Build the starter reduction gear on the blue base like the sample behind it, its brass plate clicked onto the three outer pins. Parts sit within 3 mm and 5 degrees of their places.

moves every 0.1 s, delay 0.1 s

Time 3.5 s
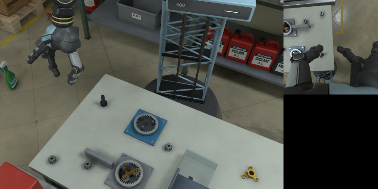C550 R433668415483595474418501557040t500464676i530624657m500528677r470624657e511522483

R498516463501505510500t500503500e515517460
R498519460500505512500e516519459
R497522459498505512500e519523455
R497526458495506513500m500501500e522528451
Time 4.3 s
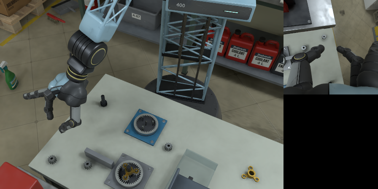C550 R430689378452581467428485568039t500468676i530624658m500530678r470624658e522546444

R495528487487495503500
R497519494490495501500
R497512498492495500500
R499507499495497499500
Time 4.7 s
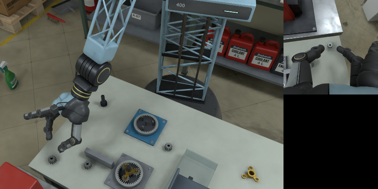C550 R429699372451573453425492566039t500468676i530623658m500530678r470623658e511551445

R499503501497498499500
hold
R500501501
hold
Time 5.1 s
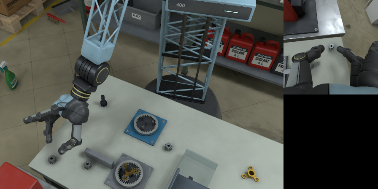C550 R429701371453571448423495563039t500468676i530623658m500530678r470623658e504552449

hold
hold
Re502500496
R500501500e501499494
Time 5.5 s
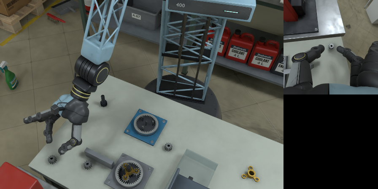C550 R429701372453571448423496563039t500468676i530623658m500530678r470623658e503552449

Re497497493
Re496496493
R500500501e496495493
Re496496494
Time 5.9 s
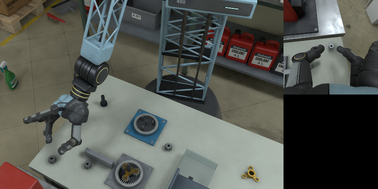C550 R428701371453571448423496563039t500468676i530623658m500530678r470623658e503551446

R500499500e497496496
Re499498497
hold
hold
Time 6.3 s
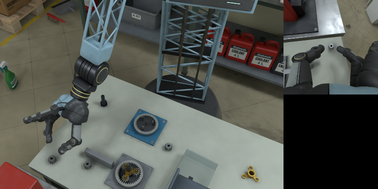C550 R428701372453571448423496563039t500468676i530623658m500530678r470623658e502550444

hold
hold
R498501498m500499500
R496503496t500505499i500500499m500492498r500500499
R492509494500501500500t500501500i500501499m500499500r500501499
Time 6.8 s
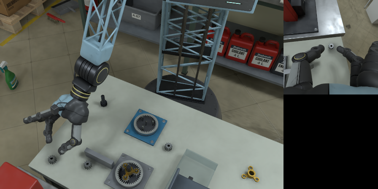C550 R428701371453571448423496563038t500468676i530623658m500530678r470623658e501550444

R489515491500503500500t500504499m500494499
R489523491500503500500t500500501m500503501
R491526492500503500500i500504496r500504496
R494524497
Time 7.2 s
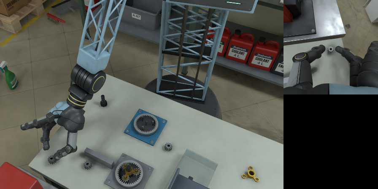C550 R424708368452571449425496566031t500471675i530622660m500525677r470622660e500557440

R498517499
R500510501i500504496r500504496
R500504500i500503497r500503497
R500501500
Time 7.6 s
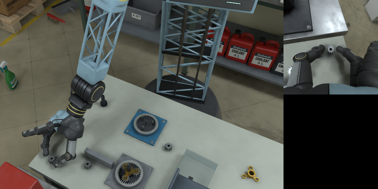C550 R423716367451571450426496567035t500470676i530621660m500528678r470621660e499564437

hold
Ri500503497r500503497
hold
R500500500
R500501500i500503497r500503497
R500503500
R500503500i500503497r500503497
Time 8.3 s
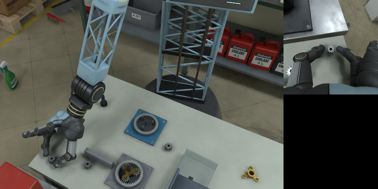C550 R423716367451571450426496567035t500470676i530619662m500528678r470619662e499565437

R500503500i500503497r500503497
R500502500i500503497r500503497
R500500500i500503497r500503497
hold
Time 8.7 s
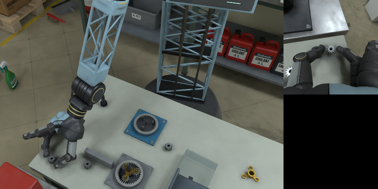C550 R423717367451571450426496567035t500470676i530617664m500528678r470617664e498566437

Ri500505496r500505496
Ri500506495r500506495
Rt500500499
Ri500505496r500505496
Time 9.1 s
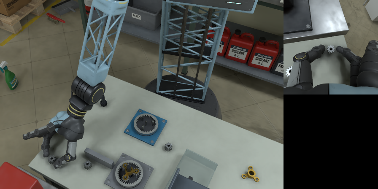C550 R423717367451571450426496567035t500470676i530618663m500528678r470618663e498566437

Rt500502500i500506494m500499500r500506494
Rt500504500m500495500
hold
Rt500505500m500495500
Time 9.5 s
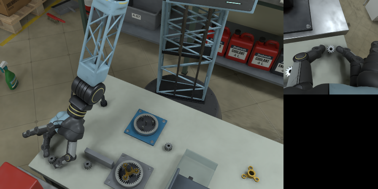C550 R423717367451571450426496567030t500472676i530623658m500526678r470623658e498566437

Rt500504500m500495500
Rt500504500m500495500
Rt500501500m500497499
Rt500506498i500498502m500489496r500498502
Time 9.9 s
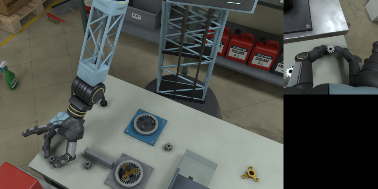C550 R423717367451571450426496567023t500475676i530624657m500522678r470624657e498566437

Rt500512496i500495504m500482493r500495504
Rt500514495i500493506m500479492r500492506
Rt500515495i500492506m500479492r500492506
Ri500492506r500492506
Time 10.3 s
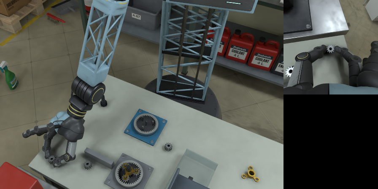C550 R423717367451571450426496567020t500476676i530620660m500520678r470620660e498566437

Ri500492505r500492505
Ri500492505r500492505
Ri500492505r500492505
R500499501
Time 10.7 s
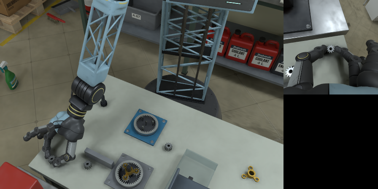C550 R423717367451571450426496567020t500477676i530610667m500520678r470610667e498566437

R500497501i500494504r500495503
R500494500i500494504r500494503
R501487500i500493504r500494503
R503479501i500493504r500495503
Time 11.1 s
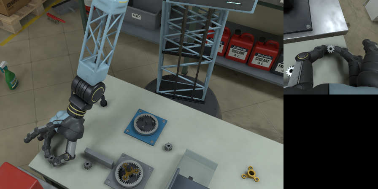C550 R423716367451571450426496567020t500477676i530603672m500520678r470603671e498565437

R510471504i500494503
R519468508r500496502
R532470512r500496502
R543476517500501500500
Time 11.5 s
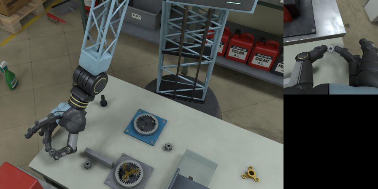C550 R427705369451571450426496567020t500477676i530596676m500520678r470598674e503554440

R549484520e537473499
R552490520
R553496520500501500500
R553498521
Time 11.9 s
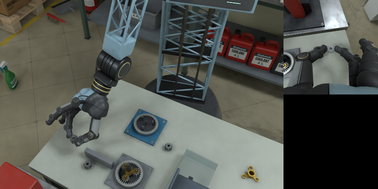C550 R447697377450571450426496567020t500477676i530595676m500520678r470595676e517542441

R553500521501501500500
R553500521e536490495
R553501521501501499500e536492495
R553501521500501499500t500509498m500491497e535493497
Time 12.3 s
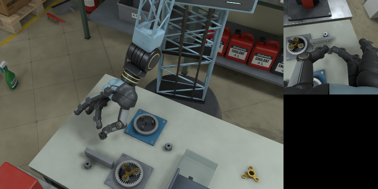C550 R469697386450571451427496568000t500485673i530595676m500506673r470595676e531537440

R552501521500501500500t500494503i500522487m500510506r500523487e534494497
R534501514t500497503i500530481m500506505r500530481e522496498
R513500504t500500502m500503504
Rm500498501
